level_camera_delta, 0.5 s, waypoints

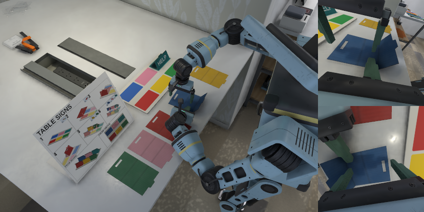R 122 1103 983, 3 100 -2, -89 3 46, 110. L 158 1126 922, 39 46 79, 89 1 -45, 0. Base. Camera 1141, 0 77 64, 100 0 0

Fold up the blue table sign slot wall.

R511528495501500500500 L502519497495500501500 B500500500
